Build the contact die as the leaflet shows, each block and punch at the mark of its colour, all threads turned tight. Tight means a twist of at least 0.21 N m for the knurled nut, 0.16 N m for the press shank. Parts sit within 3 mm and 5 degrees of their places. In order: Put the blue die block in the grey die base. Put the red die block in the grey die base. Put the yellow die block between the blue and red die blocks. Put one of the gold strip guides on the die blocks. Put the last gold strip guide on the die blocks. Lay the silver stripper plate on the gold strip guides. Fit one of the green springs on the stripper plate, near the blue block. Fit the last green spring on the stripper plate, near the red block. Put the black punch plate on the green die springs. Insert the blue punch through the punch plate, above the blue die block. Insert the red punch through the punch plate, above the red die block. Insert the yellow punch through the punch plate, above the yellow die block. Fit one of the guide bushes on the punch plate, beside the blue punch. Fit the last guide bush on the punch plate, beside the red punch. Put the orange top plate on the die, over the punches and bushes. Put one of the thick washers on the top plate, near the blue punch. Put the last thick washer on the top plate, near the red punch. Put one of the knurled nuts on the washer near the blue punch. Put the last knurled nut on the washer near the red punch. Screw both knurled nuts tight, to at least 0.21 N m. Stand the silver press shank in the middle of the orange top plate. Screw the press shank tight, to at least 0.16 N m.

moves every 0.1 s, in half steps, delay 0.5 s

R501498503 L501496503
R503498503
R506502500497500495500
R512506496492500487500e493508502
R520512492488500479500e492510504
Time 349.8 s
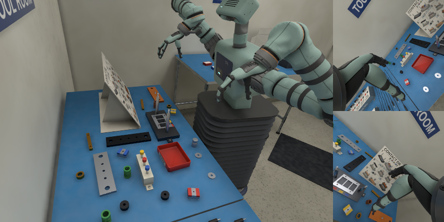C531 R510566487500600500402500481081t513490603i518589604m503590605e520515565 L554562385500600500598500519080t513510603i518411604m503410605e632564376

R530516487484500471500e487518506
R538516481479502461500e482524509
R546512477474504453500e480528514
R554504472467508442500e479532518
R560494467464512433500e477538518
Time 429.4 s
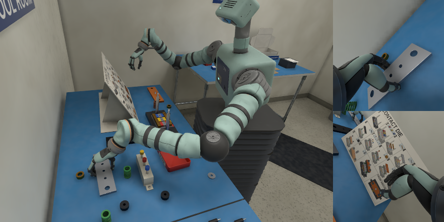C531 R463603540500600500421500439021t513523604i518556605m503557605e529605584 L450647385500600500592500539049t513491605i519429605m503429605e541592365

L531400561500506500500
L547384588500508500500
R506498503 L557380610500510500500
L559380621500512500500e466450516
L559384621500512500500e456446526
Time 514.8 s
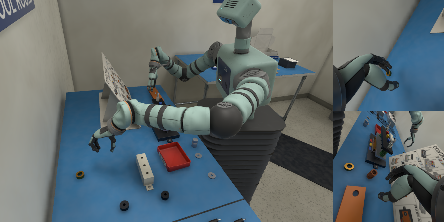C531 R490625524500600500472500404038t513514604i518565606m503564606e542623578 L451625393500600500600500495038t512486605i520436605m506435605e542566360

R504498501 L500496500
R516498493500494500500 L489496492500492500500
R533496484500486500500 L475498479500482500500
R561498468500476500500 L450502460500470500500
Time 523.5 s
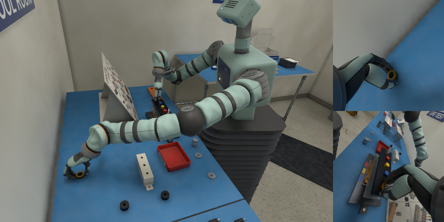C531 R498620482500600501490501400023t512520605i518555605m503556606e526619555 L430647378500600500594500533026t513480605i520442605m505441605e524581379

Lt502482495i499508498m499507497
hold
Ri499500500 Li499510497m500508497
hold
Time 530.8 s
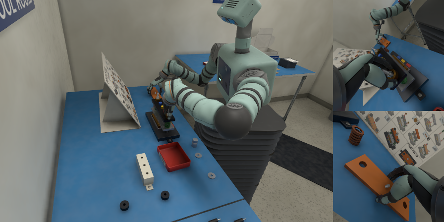C531 R493647546500600500405500468054t513506605i517572605m503572606e575633583 L510620445500600501524501403026t512480605i520441605m505442605e546564357

L502450500m500498500
L502436500502500500500m500500499
L502448500
L504468501500500500500m500501500
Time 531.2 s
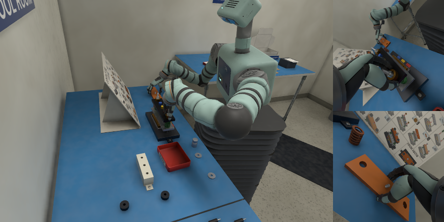C531 R493647546500600500405500468050t513508605i518571606m503571605e575633583 L510620444500600501524501403035t513485605i520437606m505438605e546564357

L502484500
L502494500
hold
hold
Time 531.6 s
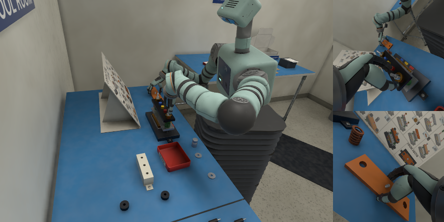C531 R493647546500600500405500468050t513508605i517570605m504571605e575633583 L510610444500600501524501403038t513486605i520436606m505434605e547559357

Lt500501500i500498500m500501500
Lt500506501i498492501m499509496
Lt500515501i496484501m499521483
Lt500521499i495480499m500526466
Lt500519498i494484497m500517467
Lm501507478
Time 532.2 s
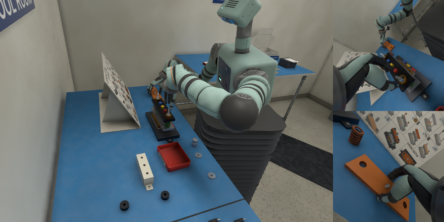C531 R493647546500600500405500467050t513508605i517570605m504571605e575633583 L510606445500600501524501403037t513486605i520436606m505435605e548557357

Lm501501490
Lm500501494
hold
Lm500500498
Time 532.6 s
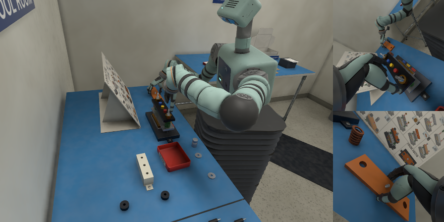C531 R493647546500600500405500467050t513508605i517570605m504571605e575633583 L510606445500600501524501403051t513502605i516417606m504460580e548557357

hold
hold
L502506500498500500500t500493502i500503501
L502514500t500489499i500508498
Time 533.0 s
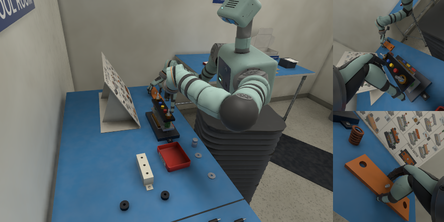C531 R493647546500600500405500467050t513508605i517570605m504571605e575633583 L510606445500600501524501403059t513511603i513413605m505463564e548557357

L502516500t500486493i500512491
L502514500t500488488i500511488
L502508500t500490488i500509488
Lt500494496i500503498
Lt500490498i501509498m500500498
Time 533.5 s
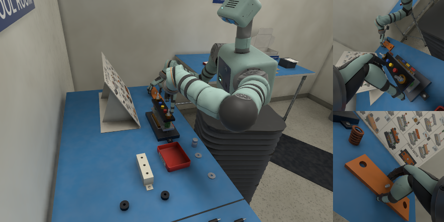C531 R493647546500600500405500467050t513508605i517570605m504571605e575633583 L510608445501600500524500403056t513508604i513415605m505463562e548558357

Lt500498498i500503498m500501500
Lt500499497i500501497m500500501
L500496498500498502500i500498499m500500501
L490484490500494502500t500500499
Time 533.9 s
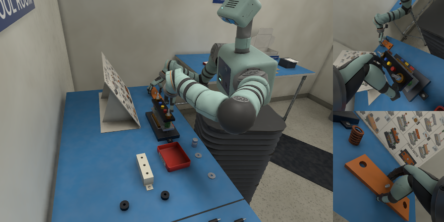C531 R493647546500600500405500468050t513508605i517570605m504571605e575633583 L510611445500600500524500403032t513491593i513431593m505463562e547559357

L476470477500486500500
L451464457500472500500
L428464436500460500500
L412476423498452500500
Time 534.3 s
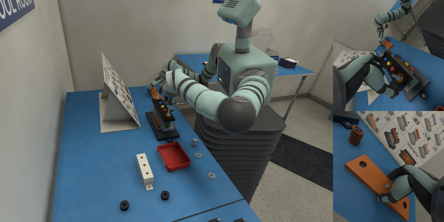C531 R493647546500600500405500467050t513508605i517570605m504571605e575633583 L510610445500600500525500403026t513487591i513434591m505464562e547559357

Rm500484497 L405490418498446500500
L404498415500446502500
L407498420500448502500
L424498435498456502500
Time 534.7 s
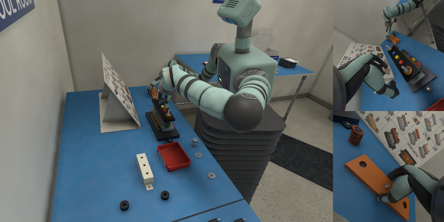C531 R493647546500600500405500467050t513508605i517570605m504571605e575633583 L502605437500600500539500408026t513487590i513434592m505464563e550557356

L444498451498468502500
L470498472498482502500e491496504
L490498490500492502500
L498496498
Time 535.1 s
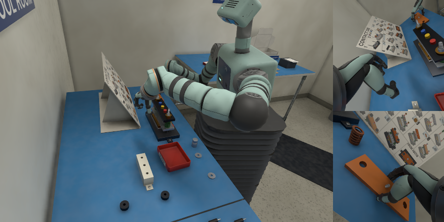C531 R493647546500600500405500467050t513508605i517570605m503571605e575633583 L481603419501600501571500430026t513487590i513434592m505464563e552555355

hold
hold
R502484500
R502466498
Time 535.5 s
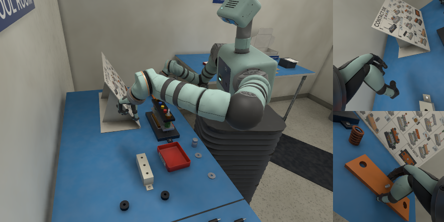C531 R493647546500600500405500467050t513508605i517570605m503571605e575633583 L470603410501600500584499446026t513487590i513434592m505464563e550555356

R503434484500502500500e457482513
R502400464500504500500e428474515
R503384429500508500500
R504380399500512500500
R504380379500514500500e331402488
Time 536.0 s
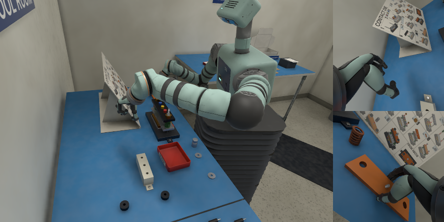C531 R493646546500600500405500467050t513508605i517570605m503570606e575633583 L470603410500600500584500446026t513487590i513434592m505464563e550555356

R503384370500514500500
R506398367500514502500
R508416369500516502500
R507444369498516500500e398364400
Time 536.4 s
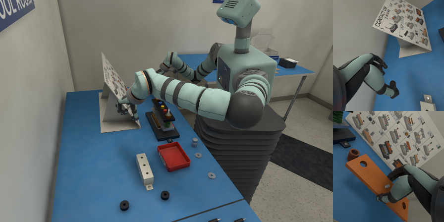C531 R493629538500600500404500471050t514508605i517570605m503570606e560627586 L470603411500600500584500446026t513487590i513434592m505464563e550555356

R505468371498514500500e427392389
R506482387498512502500e452422396
R506488412498510502500e473440416
R504496446498506502500e487470447
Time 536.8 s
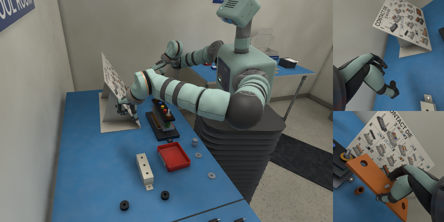C531 R494607511500600500402500481050t514508605i517570605m503570606e524599580 L470603410500600500584500446026t513487590i513434592m505464563e550555356

R504502476e496500475
R503502494e499512492
Re500508498
hold
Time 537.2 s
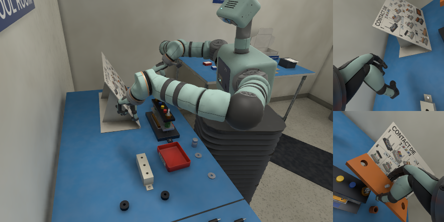C531 R494601484500600501400501492049t514508605i517570605m503570606e507574557 L470603410500600500584500446026t513487590i513434592m505464563e550555356

Rt501541487
R504492501500502500500
hold
hold
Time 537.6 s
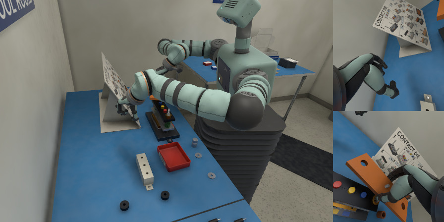C531 R495603476500600500400500495049t514508605i517570605m503570606e505571550 L470603410500600500584500446026t513487590i513434592m505464563e550555356

B500500501
B498496510
B496488526
B494481543
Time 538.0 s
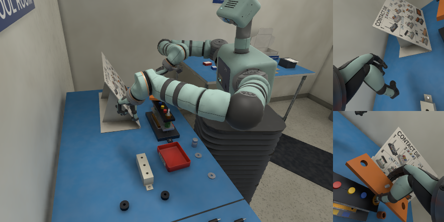C531 R494603476500600500400500495049t514508605i517570605m503570606e505571550 L470603410500600500584500446026t513487590i513434592m505464563e550555356

R507488508 B492476555
R505488505 B491474561
B491474560
B492477552
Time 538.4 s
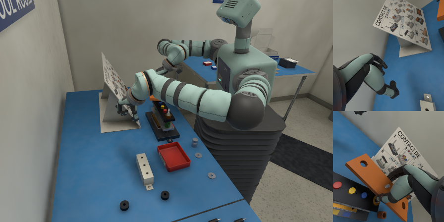C531 R494604475500600500400500494050t513508605i517570605m503570606e505571549 L471603409500600500585500447026t513487590i513434592m505464563e552555356

B494484538
B497492520
hold
hold
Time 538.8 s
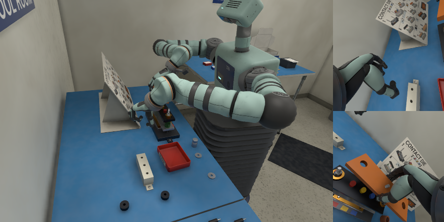C531 R500603469500600500402500479049t513508605i517570605m503570606e498571543 L487603400500600500592500461026t513487590i513434592m505464563e575555359

hold
hold
hold
hold
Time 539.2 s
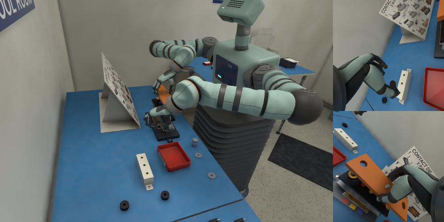C531 R504603464500600500405500467049t513508605i517570605m503570606e493571537 L499603394500600500596500472026t513487590i513434592m505464563e591555364

hold
hold
R503494499 L516498508500504500500
R505496498 L538500517500510500500
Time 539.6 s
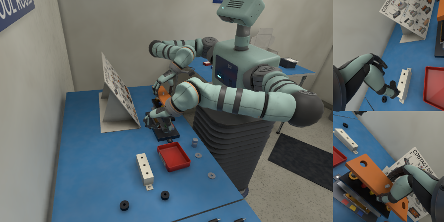C531 R504603463500600500405500467049t513508605i517570605m503570606e493571537 L499603393500600501596500472026t513487590i513434592m505464563e591555364

R506500501 L568514530500516500500
R505502503 L594534540499524502500
R503500504 L611562547500530500500
L621586549501532498500
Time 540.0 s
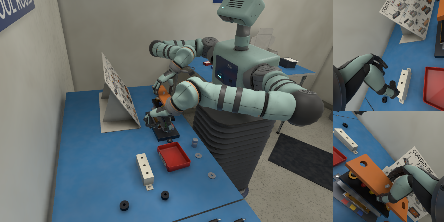C531 R504603464500600500405500467049t513508605i517570605m503570606e493571537 L499603394500600500596500472026t513487590i513434592m505464563e591555364

L619600548501532498500
L611604547500530500500
L587596537500524500500
L558584527501516498500
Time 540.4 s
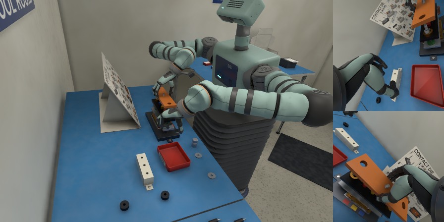C531 R504605463500600500405500467049t513508605i517570605m503570606e494572537 L512608399499600500592501461026t513487590i513434592m505464563e602554363

L530558515501508498500
L512532508
L504512504
Rt501541487i501473494 L503502504498500499500
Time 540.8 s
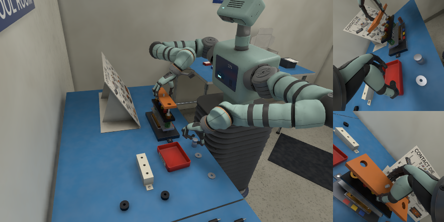C531 R504606463500600500405500467049t513508605i517570605m503570606e494573537 L537629409499600500581501441026t513487590i513434592m505464563e614555363

hold
hold
hold
hold
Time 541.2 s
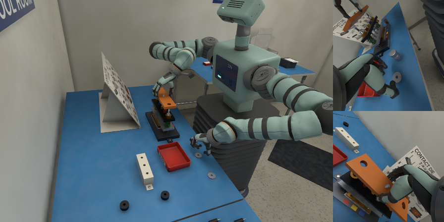C531 R504606463500600500405500467049t513508605i517570605m503570606e494573537 L545643412500600501576501435026t513487590i513434592m505464563e614560362

R503490504
Rt506540487i498474494m499483496 L501494503
hold
L503496504
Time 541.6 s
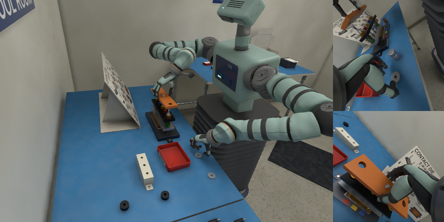C531 R504606463500600500405500467050t510508605i520570606m504571606e494573537 L545644412500600500576500435026t513487590i513434592m505464563e614561362

hold
hold
R503492504501500503500 L503506504
R503496504503502504500t506541487i498473494 L503516504
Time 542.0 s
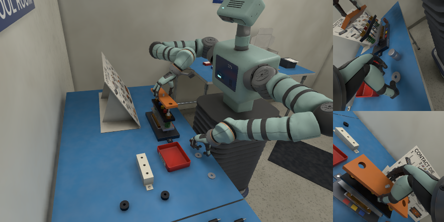C531 R504606463500600500405500467050t511508605i520570606m504571606e494573537 L545643412500600500576500435026t513487590i513434592m505464563e614561362

R504506502505504503500 L503524504
R504518502505504503500 L503528504e486522497
R501528503 L501522503e486512497
R501532503 L501510503e492508498
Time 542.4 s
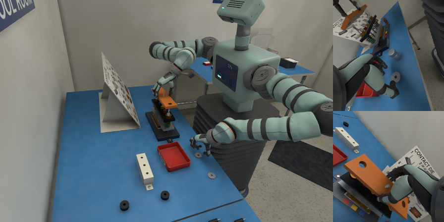C531 R504606463500600500405500468050t512508604i519570606m503571606e494573537 L545644412500600500576500435026t513487590i513434592m505464563e614561362

R503524504
R504514504
R503512504
hold
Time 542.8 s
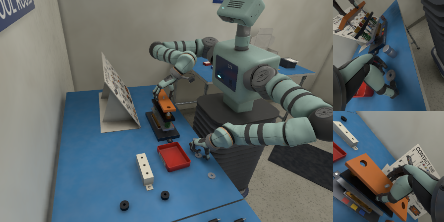C531 R504610463498600504405499470050t514508605i518570605m503570606e494572535 L545650412500600500576500435026t513487590i513434592m505464563e612565362

hold
R503516504t501522497i499486499m500492499 Lt501496500i501505500
Rt500501500i500500501m500500501
Rt500499500i500501500m500501500 Lt501496500
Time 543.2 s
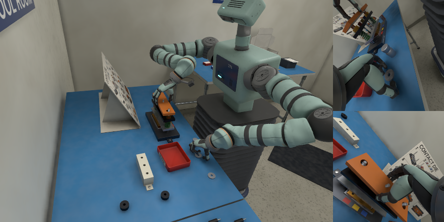C531 R504614463497600503405498470049t515508605i518570605m503570606e494577535 L545650412500600500576500435026t513487590i513434591m505464563e611565361

Rt500499500i500501500m500501500 Li500505501
Rt500499500i500501500m500502500
Rt500498500i500502500m500503500 Lt500498500i500504501
R503496504t500492500i500508500m500507500 Lt500498500i500505500
Rt499494500i500508500 Lt500497500
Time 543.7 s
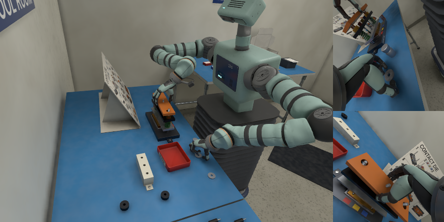C531 R504615463497600503405498470051t515507605i518571606m503571606e494578535 L545650413500600500576500435022t513485590i514437591m505464563e611566361

Rt499497499i500505499m501503499 Lt501497500i501505500
Rt499500499i500500499m501499499 Lt500500499i500501500
Rt499501500i500497500 Lt500498499i500503499m500500498
Lt500497499m500500497
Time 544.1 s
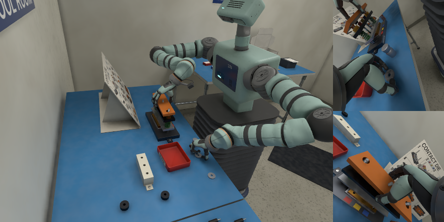C531 R504617463498600504405499470056t514505605i518573606m503573606e494579536 L545650413500600500576500435017t514482590i514441591m505464563e611565361

R501490503t499499500i500499500m500501500 Lt500496499i500504499
R501476503i500501500e500492500 Lm500500497
R501462503 Li501505499
R501450503m500501500 Lt500496498m500500497
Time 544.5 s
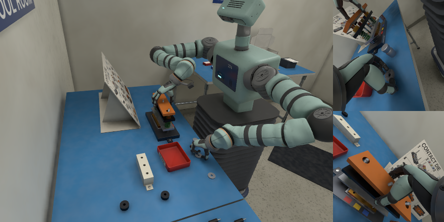C531 R504617463498600504405499470066t514500604i518580605m503578605e494579536 L545650412500600500576500435015t514481591i514444591m505464563e611565361

R504454502
R504472502 Lt500495498i501507498m500500497
R501488503
hold
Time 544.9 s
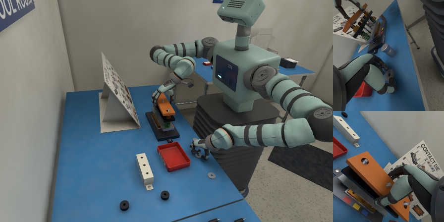C531 R504615463498600504405499470065t513500604i518578605m503578605e494578536 L545650412500600500576500435014t514480591i514443591m505463559e611565361

Lm500499498
hold
hold
R502498501498502499500
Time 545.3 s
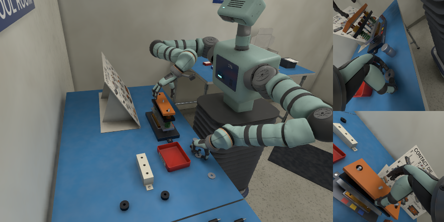C531 R504606463498600504405499470067t513499604i518579605m503579605e494570535 L545650412500600500576500435013t514480591i515443591m505463556e611565361

R500504500496502498500
R500518500495502497500
R499530502495504497500e502546505
R501530503
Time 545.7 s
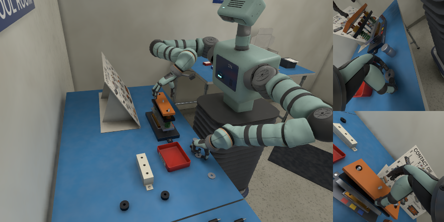C531 R504606463498600504405499470067t513499604i518579605m503579605e494570535 L545650412500600500576500435014t514480591i514443591m505463554e611565361

R502522501
R502510501
hold
hold
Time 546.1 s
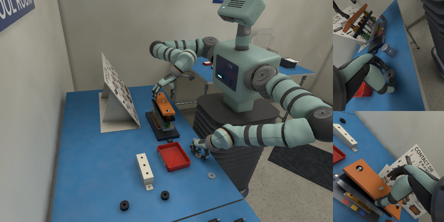C531 R504608463499600501404500471067t513499604i518579605m503579605e494572536 L545650412500600500576500435014t514480591i514443591m505462553e611565361

Rt500505501i500498500m500497500
Rt500507500i500496500m500495500
Ri500496500m500495500
Rt500505500i500496500m500495500
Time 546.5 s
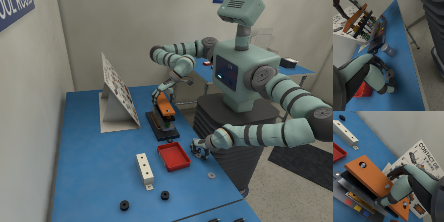C531 R504614463500600500404500472067t513499604i518579605m503579605e494578536 L545650412500600500576500435014t514480591i514443591m505462553e611565361

Rt500501500i500496500m500495500
Ri500495500m500495500
Ri500496500m500501500
Ri500499500m500501500
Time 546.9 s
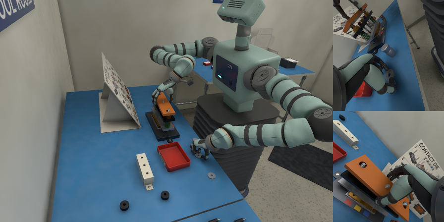C531 R504614463500600500404500472061t513503604i518577605m503576605e494578536 L545650412500600500576500435014t514480591i514444591m505462553e611565361

Rt501517499i500492499m500495499
Rt502532494i499482497m500489498
Rt503542488i499474495m500485497
R501496503
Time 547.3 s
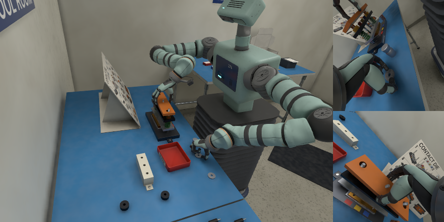C531 R504614463500600500404500472054t513505604i518572605m503572605e494578536 L545650412500600500576500435014t514480591i514444591m505462553e611565361

Rt503542487i499472494m500484497
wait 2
R501494503
R501492503
R501492503500496500500
R503492504500492500500
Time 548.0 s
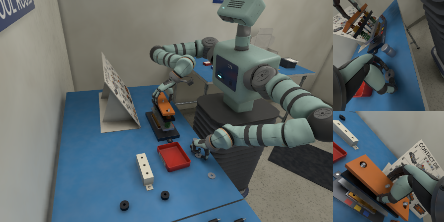C531 R504614463500600500404500472050t512508605i517570605m503571605e494578536 L545650412500600500576500435014t514480591i514444591m505462553e611565361

R503492504498494499500
R503492504498494499500
hold
R501490503
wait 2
